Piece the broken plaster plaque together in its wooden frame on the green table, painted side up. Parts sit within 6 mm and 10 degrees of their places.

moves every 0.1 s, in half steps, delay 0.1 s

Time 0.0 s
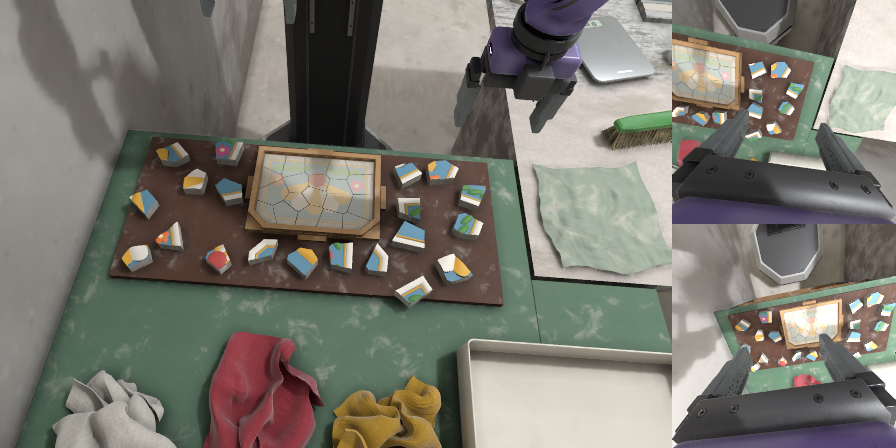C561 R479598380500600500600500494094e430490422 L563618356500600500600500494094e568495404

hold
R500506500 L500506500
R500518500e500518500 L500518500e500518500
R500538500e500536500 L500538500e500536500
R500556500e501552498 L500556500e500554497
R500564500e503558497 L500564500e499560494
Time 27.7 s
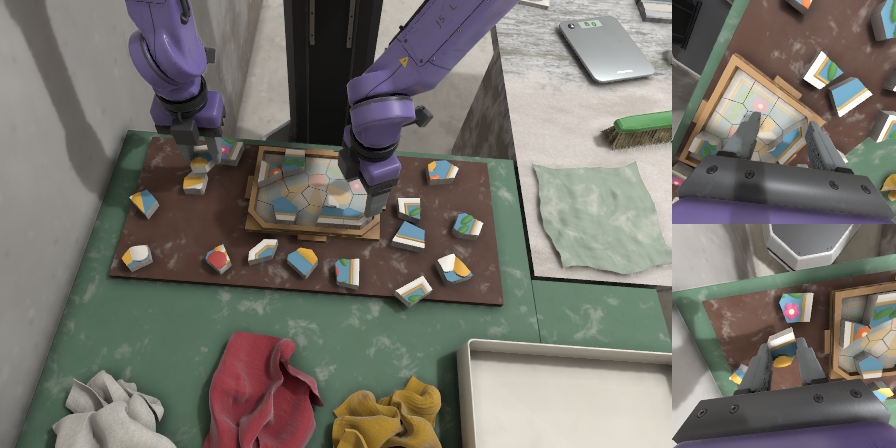C561 R456659366500600500600500508036e455526397 L523661352500600500543500410064e569541379

R576498464498362499500 L566500530501440498500
R576498464500362500500 L564500532501440498500
R576500464500362500500 L564500532500440500500
R574500463500362500500e494528479 L563502531500442500500
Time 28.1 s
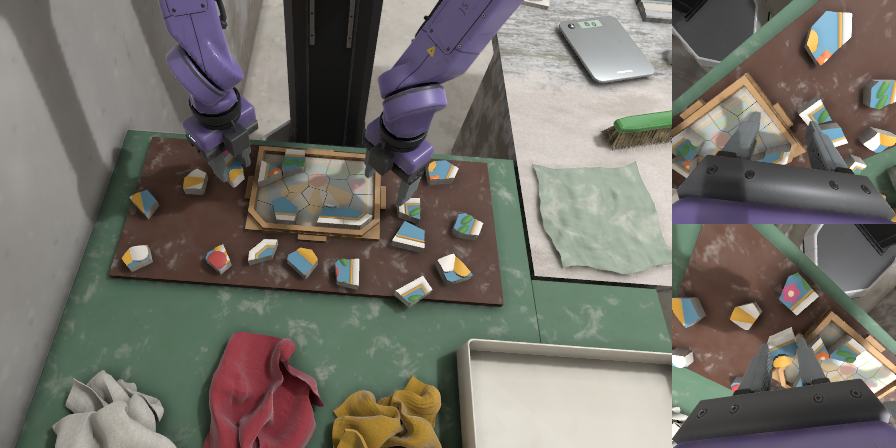C561 R468659361500600500565500576036e455528395 L533662357500600500571500429064e569535382

R573500464498362499500e491532477 L563502531500442500500
R574500463498362499500 L563502531500442500500
R576498464498362499500 L564500532500440500500
R576500464500362500500 L566500530500440500500
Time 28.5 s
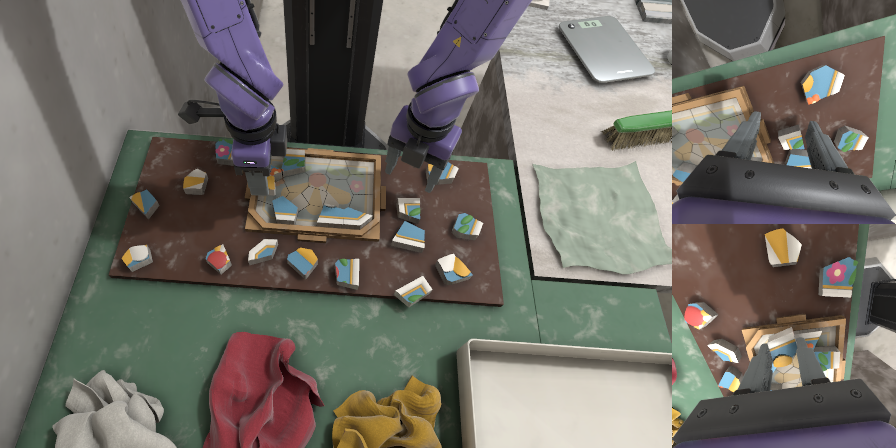C561 R482659354500600500481500598036e453535390 L545662363500600500592500460064e569529386

R573500464498364499500 L564502529501442498500
R566500466498376499500 L558502527501446498500
R558498470498392499500 L551502523501454498500
R543498479498420499500 L537500518500466500500
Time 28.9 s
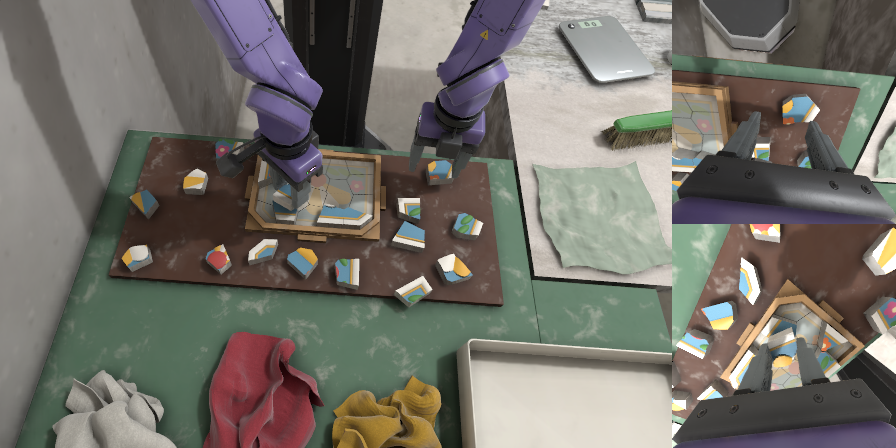C561 R493659349500600500424500565036e451541386 L554662368500600500599500489064e569527387

R529498487500446500500 L524500512500478500500
R515500494500470500500 L512500507500488500500
hold
R503500500
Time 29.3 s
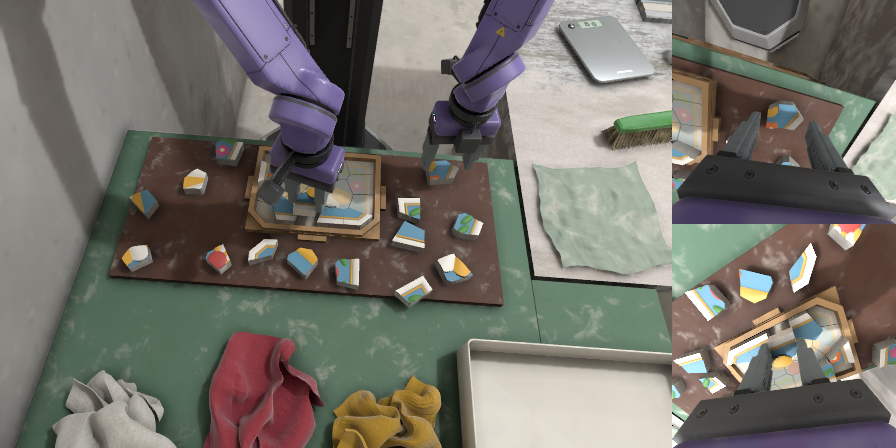C561 R499659347500600500405500531036e450546384 L559662370500600500600500505064e570526388

hold
hold
R500512500 L500516500
R499524502 L500532500
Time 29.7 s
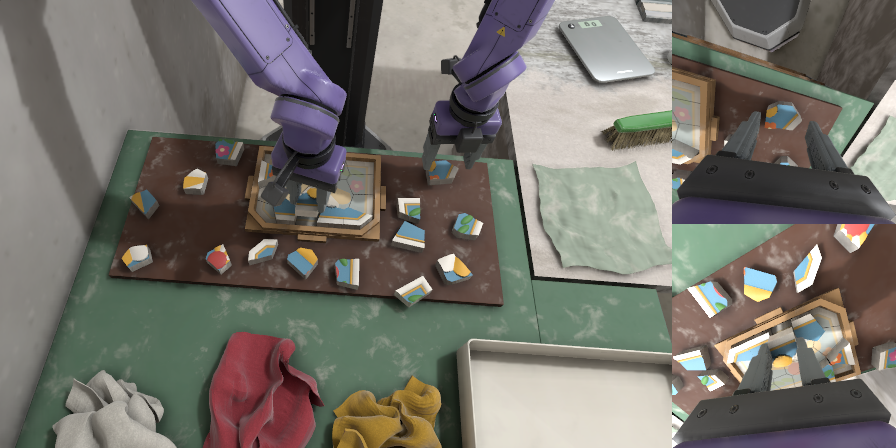C561 R499659347500600500405500530036e450546384 L559662370500600500600500506064e569526388

R498530499 L500538500
R498524496 L500534497
R499516494 L500524500
R498510496 L500516500
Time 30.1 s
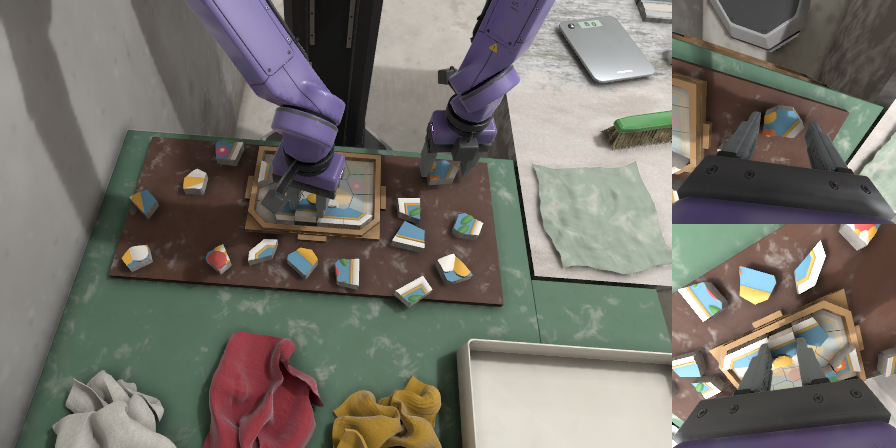C561 R499663346500600500405500531036e451549383 L559668370500600500600500506064e567530385

hold
R500502497500500500510 L500502500500500500481
R498500499500500500506 L500500500
R500500500
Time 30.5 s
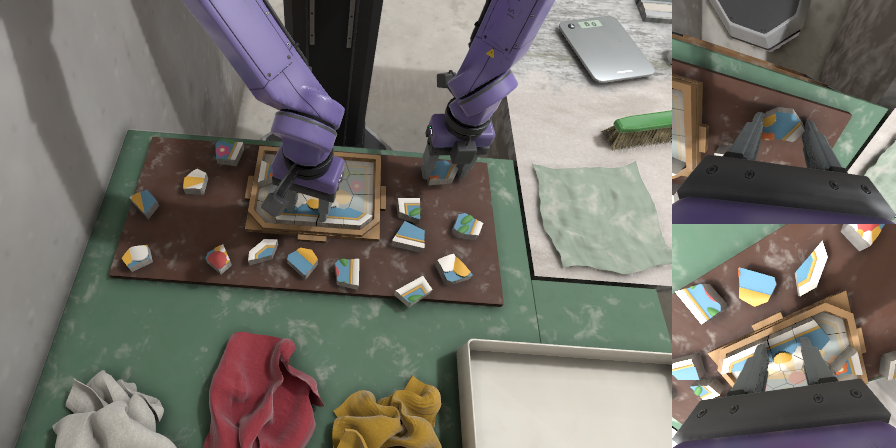C561 R499664346500600500405500531042e451550383 L559670370500600500600500505054e566532384

hold
R500498500 L500496500
R500490500 L500478500
R498484499500502500500 L497458500500502500500
R490482497500512500500 L487444500500514500500e532458531
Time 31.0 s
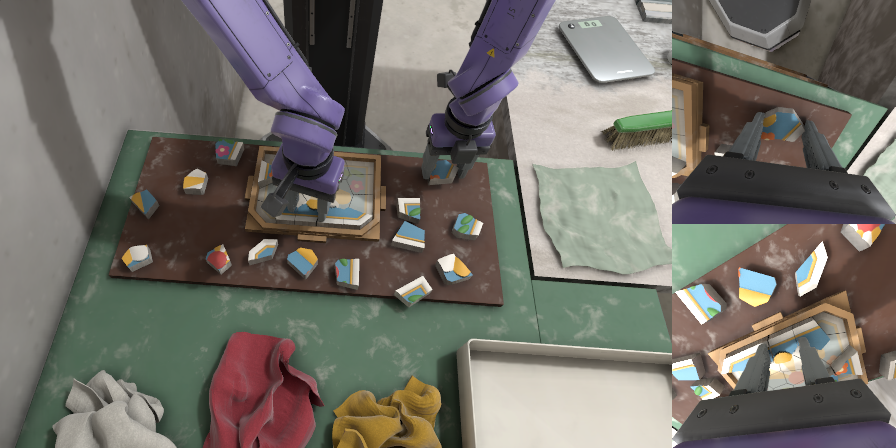C561 R499664346500600500405500531042e451550383 L559669370500600500600500506054e566531384

R474488494500526500500 L471444497500528500500e530462530
R452494486500550500500 L447458493500556500500
R430498479500572500507 L422474485500580500500
R408500471500594500500 L396486482500606500500
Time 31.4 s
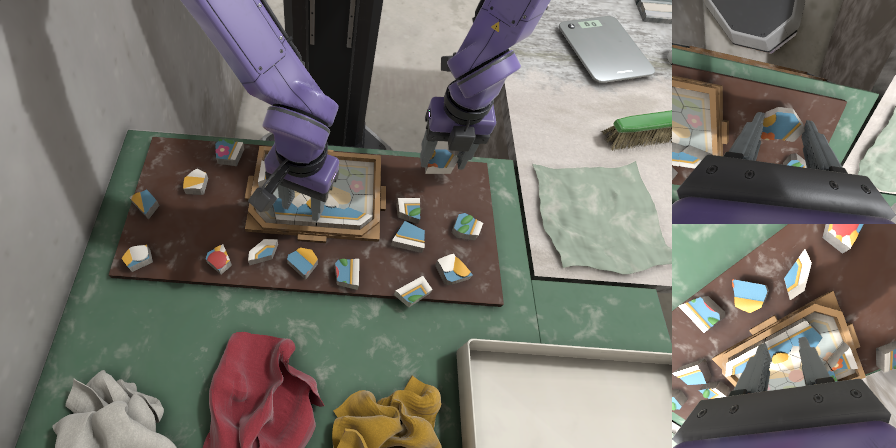C561 R495661345500600500409500542042e450548383 L555660370500600500600500492054e570525389

R392500468500610500500 L380494479500624500500
R384502465500620500500 L370498479500634500500
R383502466500622500500 L366498478499638502500e495556462
R381502465500624500500 L364498479500638503500
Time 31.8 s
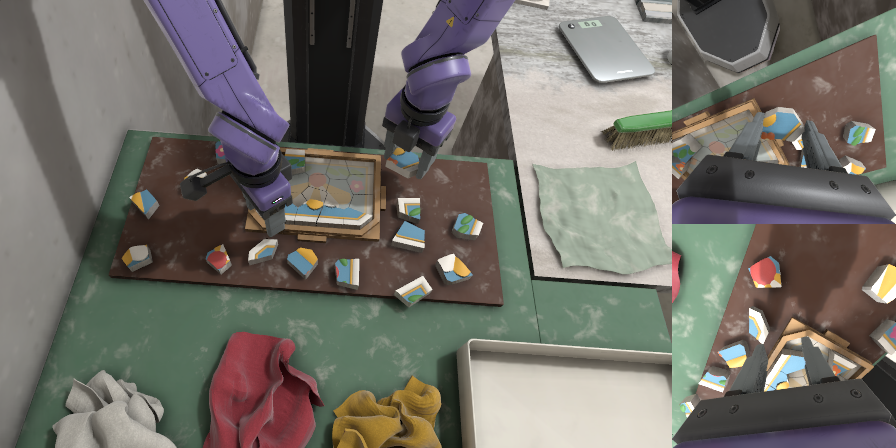C561 R479661339500600500447500585049e445544384 L537659366501600500574500433054e569529386

R383500463500624500500 L366498478500638503500
R380500464502624501500 L366500478499638502500
R380502464502622501500 L366500478499638502500e465580464
R381504465502622501500 L364500479499640502500
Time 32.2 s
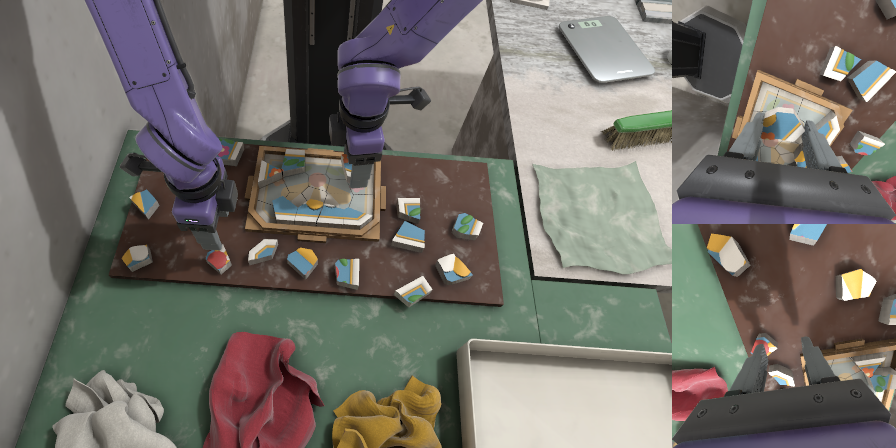C561 R460662333501600500515500599049e440543385 L515659362501600500504500400054e566540379

R383502466499620502500 L367500479500636500500
R393502467499612502500 L379500481499626502500
R406500472499598502500 L395500483499610502500e449572489
R431500480500572500500 L421498489500582503500e463552495
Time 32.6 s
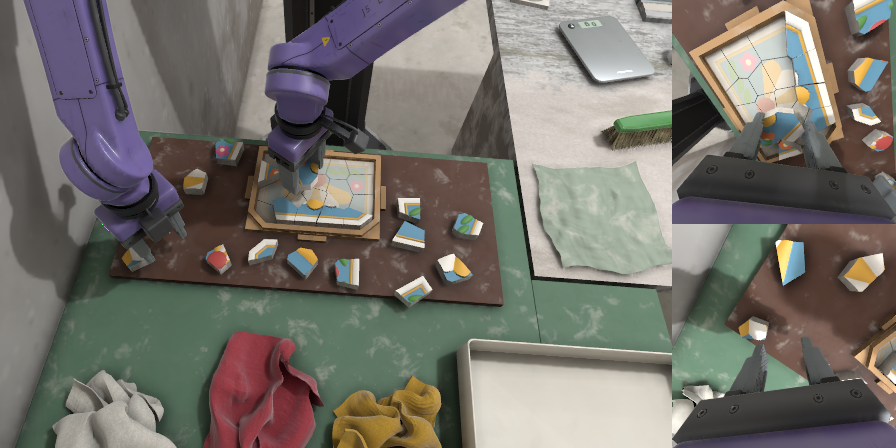C561 R441662327500600500574500567049e436546384 L494659358501600500433501425054e558553375

R455500486500548500500 L449500492500554503500e474538497
R478500492 L474500497499528502500e484516500
hold
L497500500500504500500
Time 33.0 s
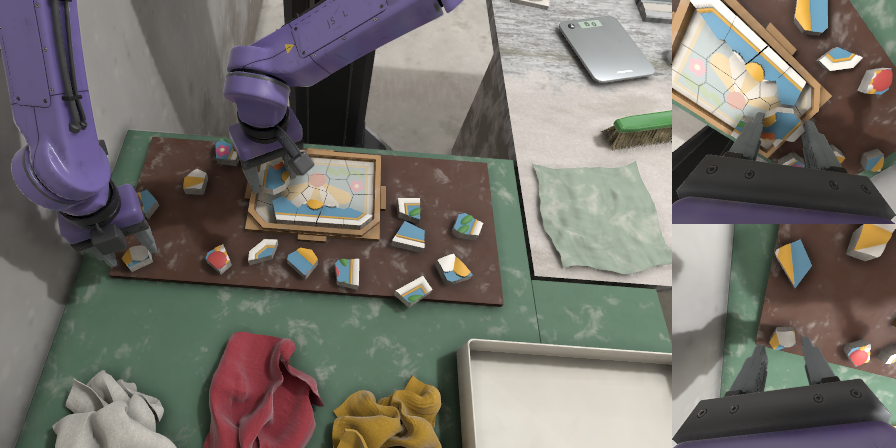C561 R432662324500600500592500538049e434548384 L483659356500600500410500456054e553560374

hold
hold
R500500500500500500500
R502506501500502500500 L500508500
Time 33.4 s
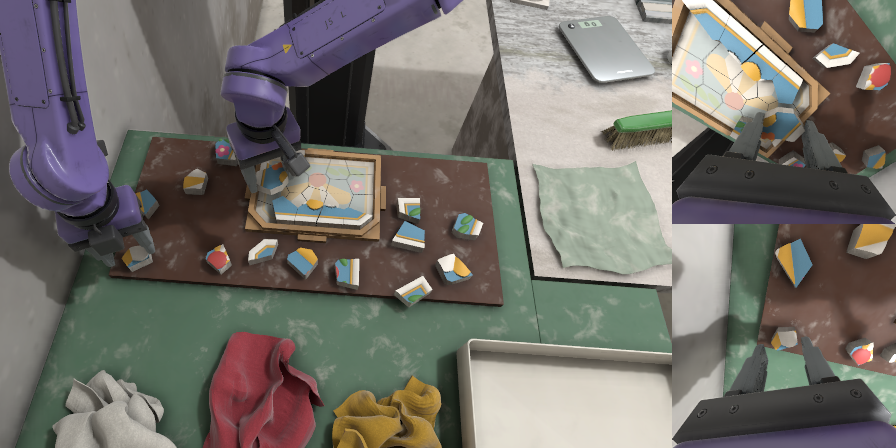C561 R431662324500600500593500537049e434548384 L483659356500600500410500457054e553561374

R503518500 L502524501
R503528500 L500536503
R501532498500502500500 L499542502
R500526500 L499536502
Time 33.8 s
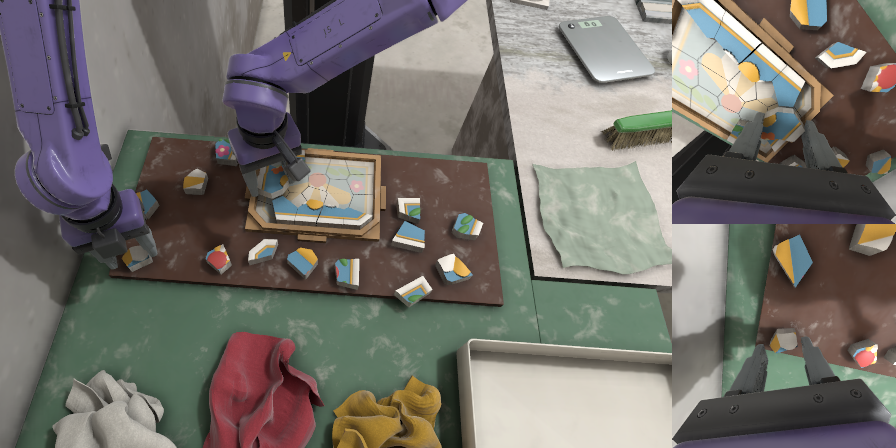C561 R432665324500600500593500536049e434550383 L483662357500600500410500457054e552562374

R500518500 L500524500
R500510500 L500512500
hold
R500502500500500500481 L499502502500500500510
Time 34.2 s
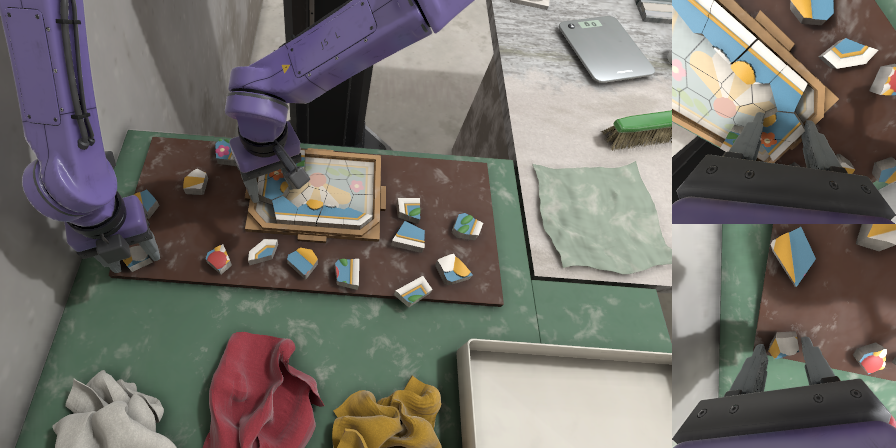C561 R432668324500600500593500536049e434553382 L483667357500600500410500457054e550565374

L500500500500500500506
hold
hold
R500488500 L500494500
R500470500 L500482500
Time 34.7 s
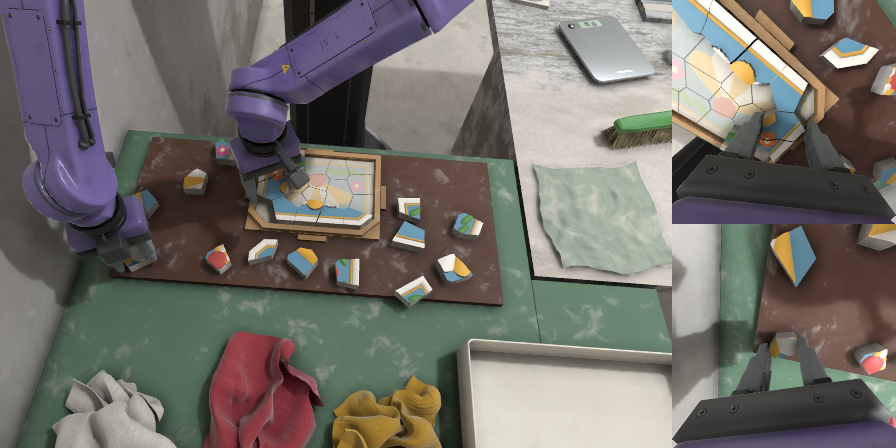C561 R432669324500600500593500536038e434553382 L483667357500600500410500457060e550565374

R503452503500502500500 L507472498500496500500
R512448507500506500500 L522470492500488500500
R525454513500514500500 L548474480500474500500e543476494
R542468519500524500500 L578484465500458500500
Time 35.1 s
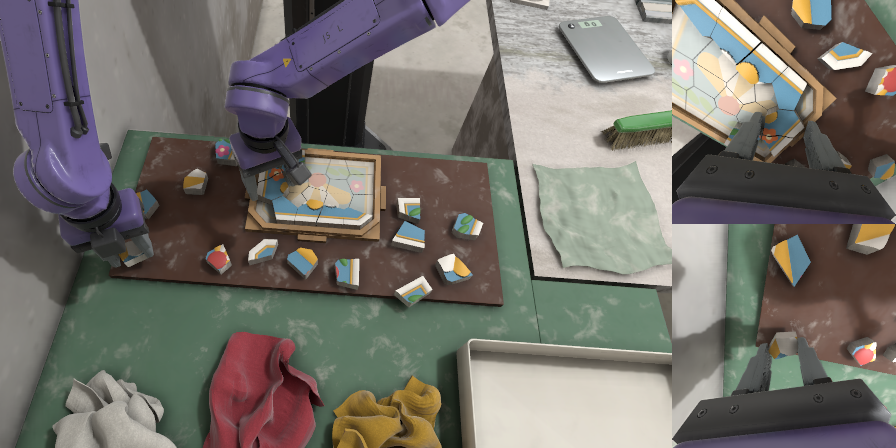C561 R432663324500600500594500535038e435548384 L483663356500600500410500456060e552563374

R557480526500532500500 L609492449500442500491
R571490533502540501500 L632498440500428500500
R579494536502544501500 L647502434500420500500e594470502
R582496539500548500500 L652502431501416498500e596478506
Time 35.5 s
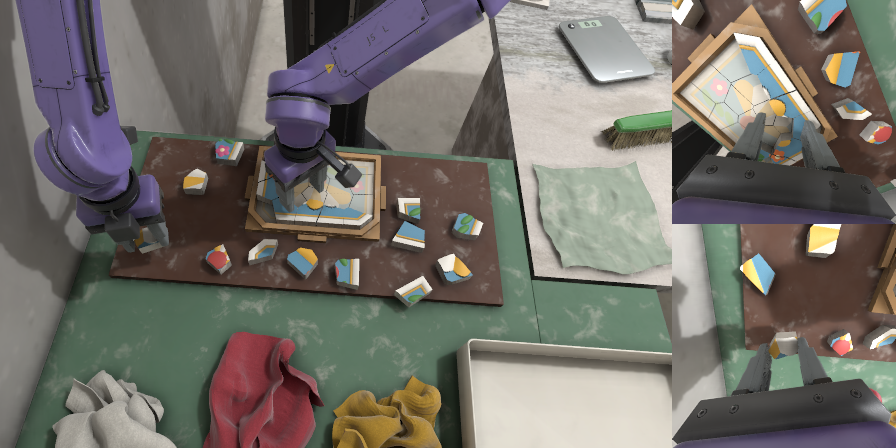C561 R440659328500600500598500519038e441542385 L499661349500600500427500432051e563558373

R582498539500548500500 L655502431501416498500e593484509
R580498537500548500500 L655502428501416498500e588490513
R580498537500548500500 L656502429500416500500e583492516
R582498539500548500500e554484519 L656502429500414500500e576496518
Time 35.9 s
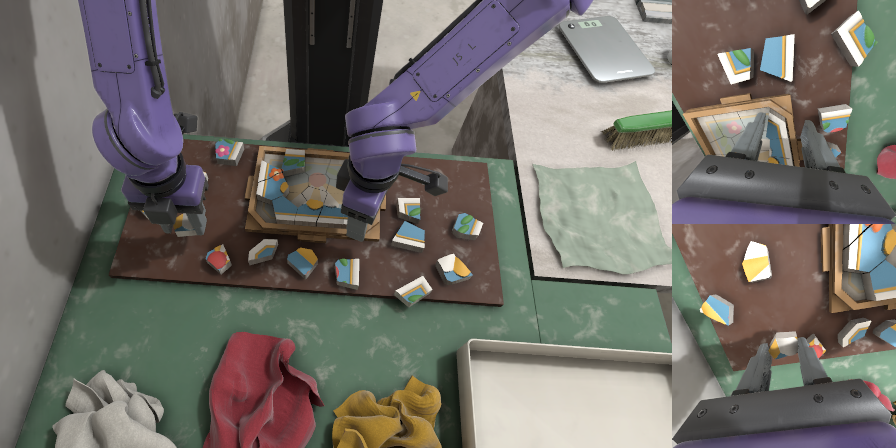C561 R453658334500600500600500492038e452538388 L524662338500600500466500406051e579554375

R578498538501544498500e541486516 L648502433500420500500e566500518
R570498534501540498500e530488514 L632502440501428498500e554506513
R557500526501532498500e522490511 L605502451500442497500e540508512
R539500519500522500500e512494507 L573502467500458497500e526506509
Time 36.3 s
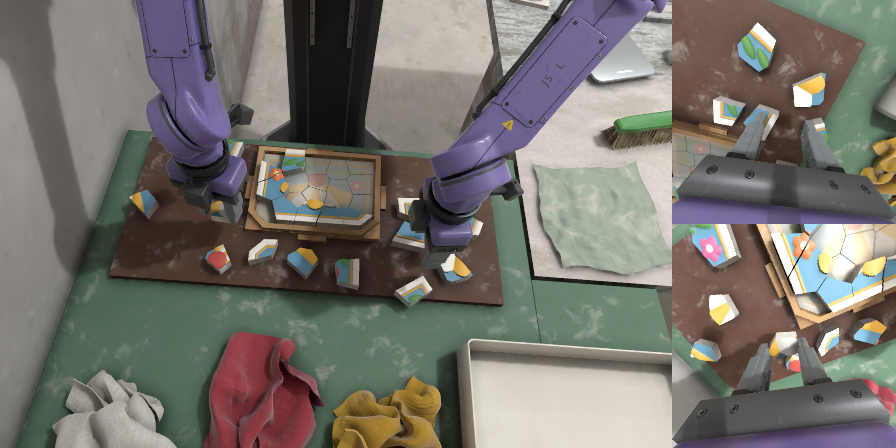C561 R466658340500600500594500467038e461536391 L549662327499600500512500401051e590554378

R522500511500514500500 L544500481498476499500e515502504
L520500491
hold
hold
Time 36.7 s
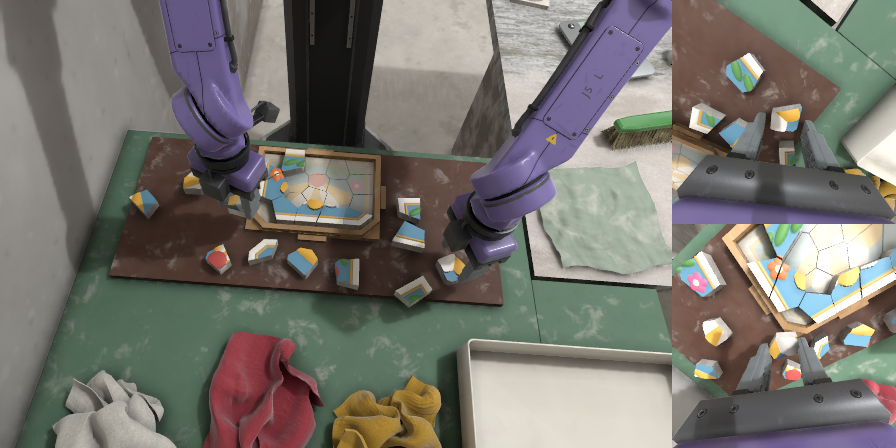C561 R471658343500600500590500457038e462535392 L558662323500600500530500405051e594555379

R500500500 L500500500500500500500
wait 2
R503500503500502500500
R512502507500508500500e497500500
R526504516502516501500e496500499
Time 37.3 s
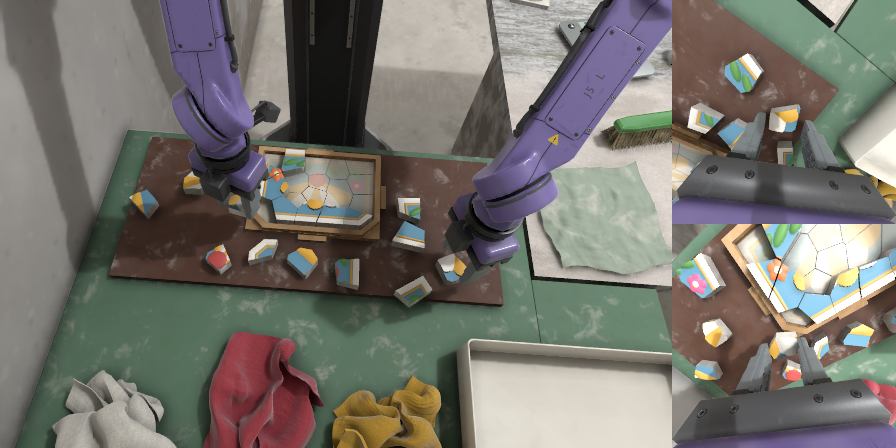C561 R472658343500600500590500457038e462535392 L559662323500600500531500405051e594555379

R539504524504524501500e494502498
R553504530504530501500e496500499
R563502534502536501500e496500499
R569500533500538500500e494500498
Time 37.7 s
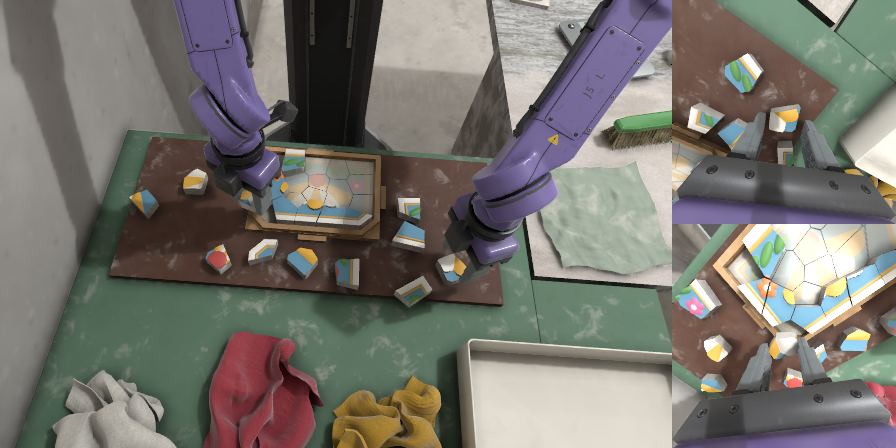C561 R477659346499600502585502447038e462535392 L559662323500600500531500405051e594555379

R570498529498538499500e494500498
R563496524498536499500e494502498
R553494520497530497500e494502498
R540494515497524497500e496500499
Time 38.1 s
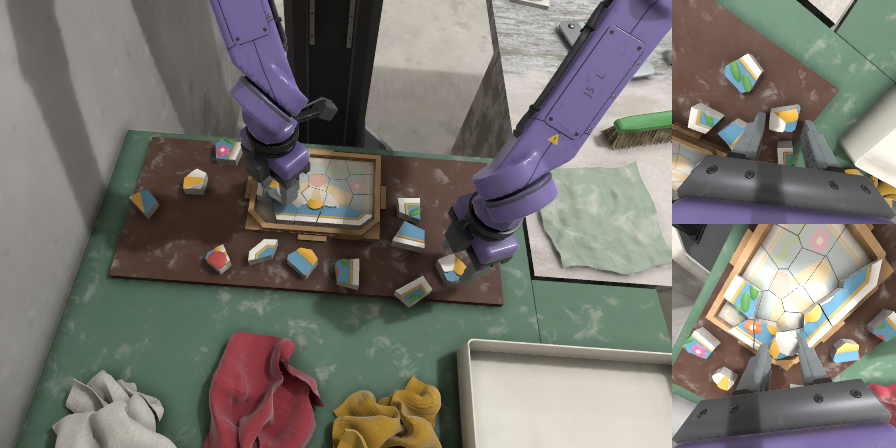C561 R488658351499600502572501430038e461535391 L559662323500600500531500405051e594555379

R524496509e496500499
Re498500499
R503500500500502500500
hold
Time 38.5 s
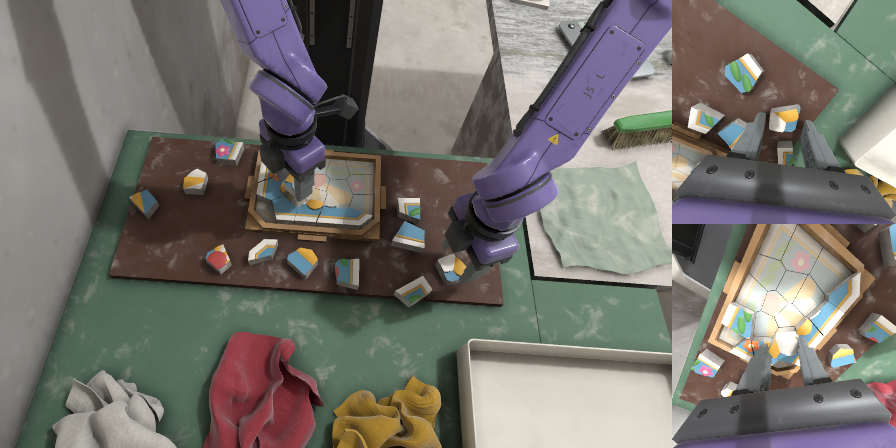C561 R493658353500600500564500423038e461535391 L559662323500600500531500405051e594555379

hold
hold
R499514502 L499518502500498500500
R499528502 L499534502
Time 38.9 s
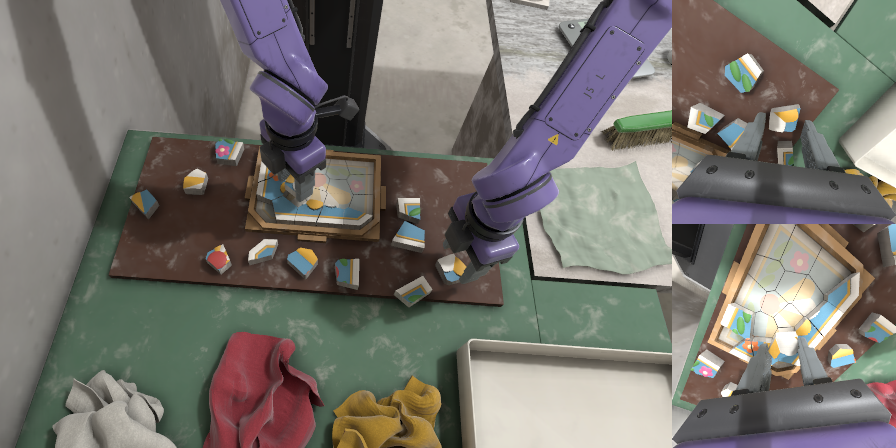C561 R493658353500600500564500423038e461535391 L559662323500600500531500405051e594555379

R497534500499502502500 L499544502
R497528497 L498542499500498500500
R497518495 L500532500
R497510495 L500520500
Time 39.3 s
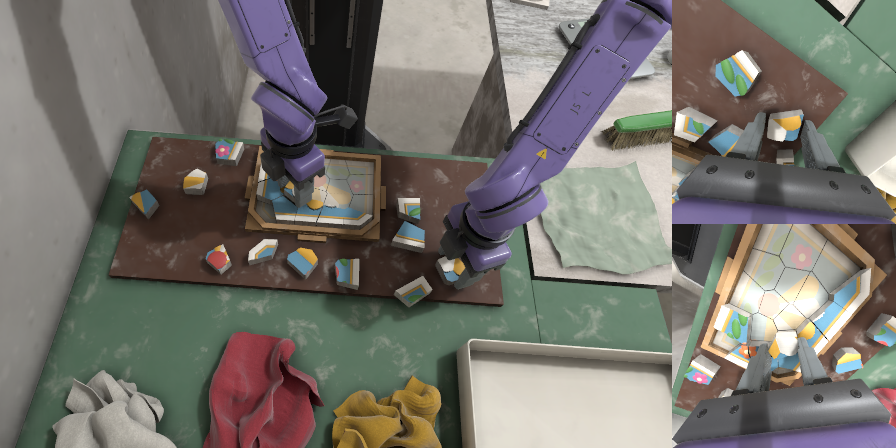C561 R493663353500600500563500422038e463538390 L558669323500600500532500405051e592559377

hold
R498504499500500500510 L500504500500500500481
R500502500500500500506
hold
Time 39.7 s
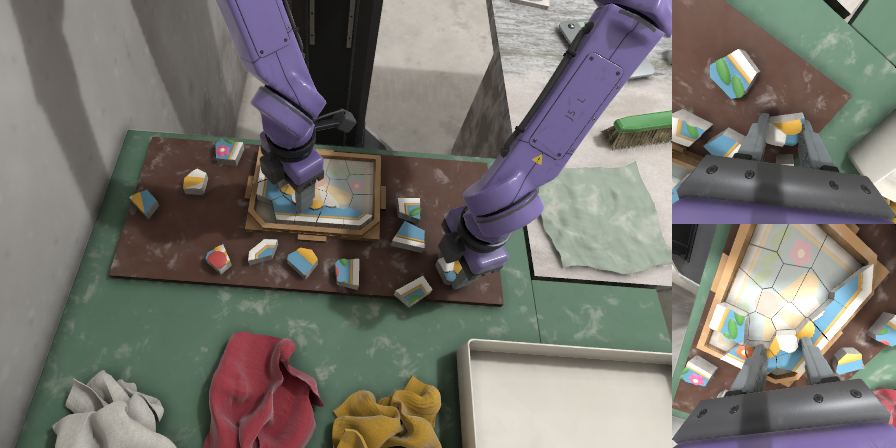C561 R492664352500600500563500422048e463539389 L558671323500600500532500405042e591560377

hold
R500498500 L500496500
R500490500 L500476500
R497482500 L499452502
R486482504500506500500e482486503 L487436510500492500500
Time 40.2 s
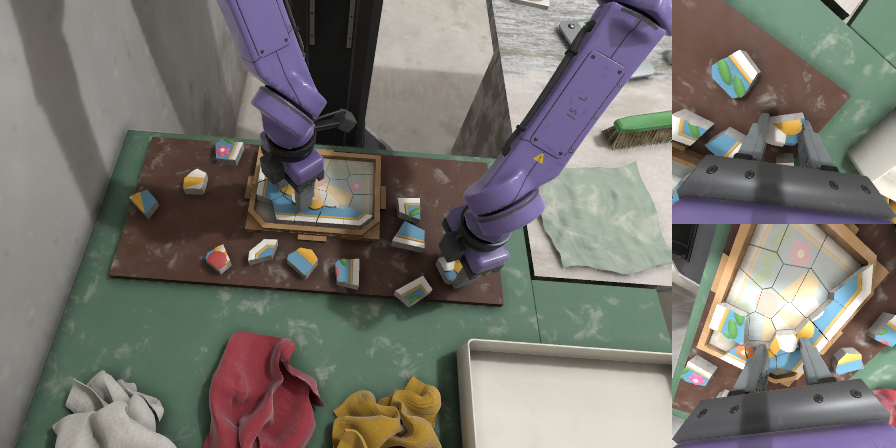C561 R492663352500600500563500422044e463539389 L559669323500600500532500405041e592560377

R472488508500514500500e479484504 L468436523500482500500
R446494513500526500500 L440452541500466500500
R421498518500538500506 L413470558500452500500e452448502
R396502523500550500500 L388486577501438498500e425446500
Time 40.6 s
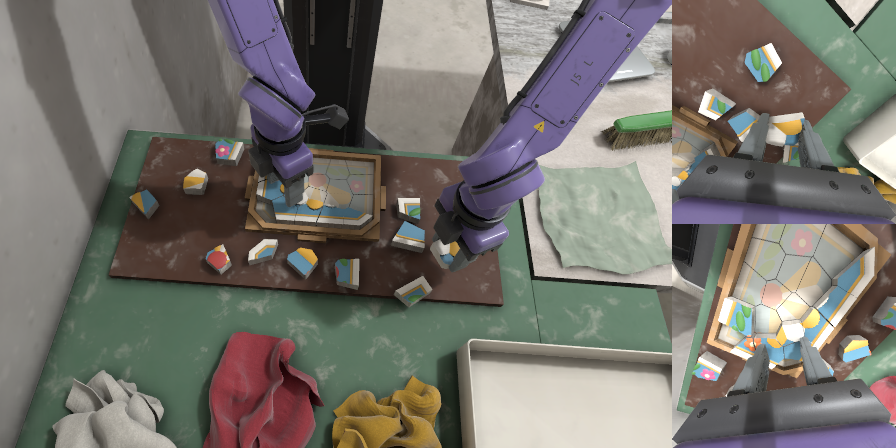C561 R487661354500600500556500417044e460536390 L553660327500600500543500410041e591551379

R381502529500558500500 L371494591501428498500e399448500
R371502531500562500500 L361496598500422500500
R368502532500562500500 L361498601500420500500
R379504528500558500500 L373500592502426501500
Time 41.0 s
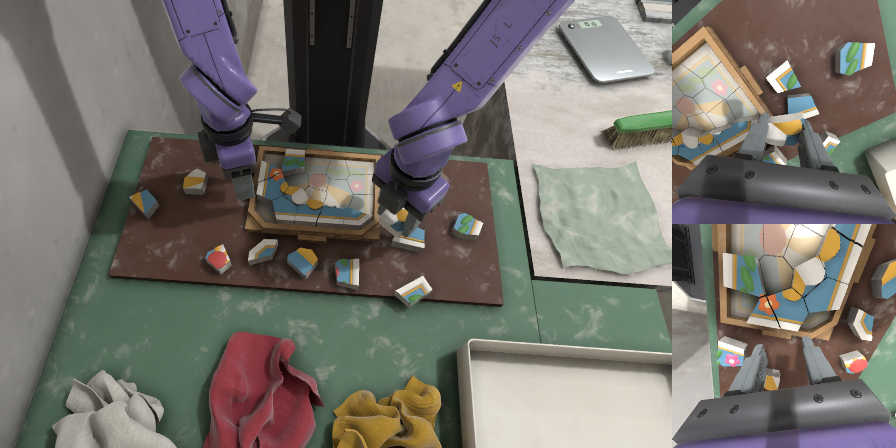C561 R468662358500600500527500404050e453532392 L531659341500600500575499434041e576543379

R396504526500552500500 L390500581502434501500
R424502518500538500500 L418502559502452501500
R450502513502526501500 L447500539500468500500
R474500507 L472500521
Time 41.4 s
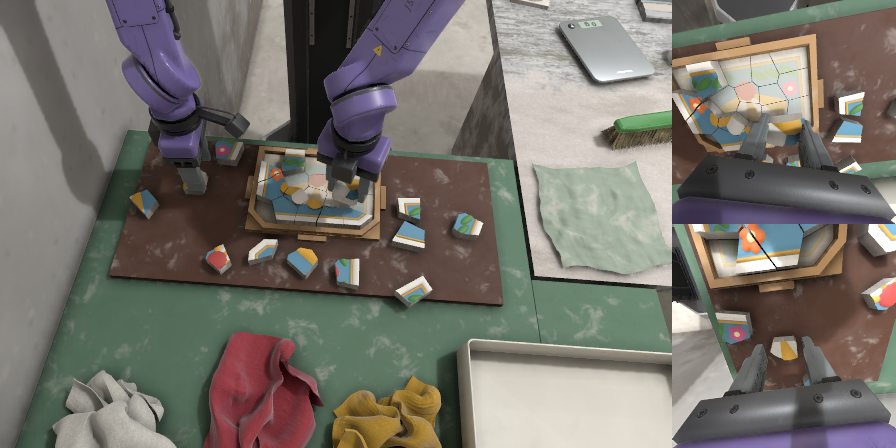C561 R451662361500600500499500400050e444530393 L514659353500600500593500463041e556537382

L488500508500492500500
hold
hold
hold
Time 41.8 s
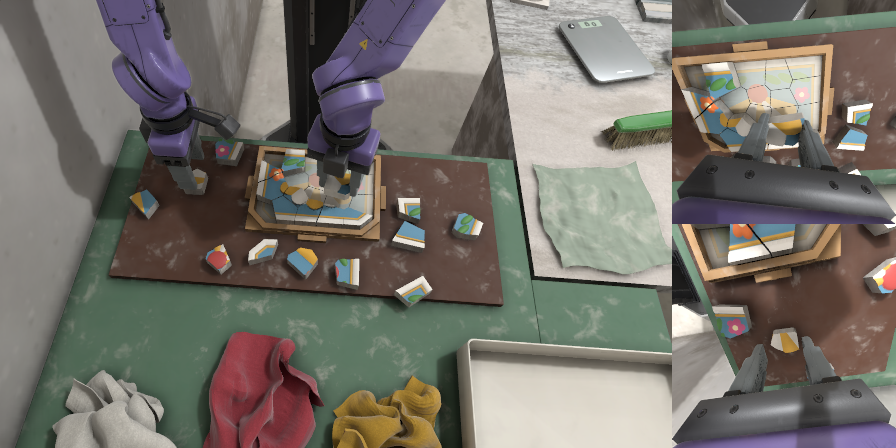C561 R449662362500600500495500400050e443530393 L511659355500600500595500468041e552536383

R500512500 L500520500
R500524500 L500540500
R500532500 L501550498e491538482
R501532498 L500546497e493536484
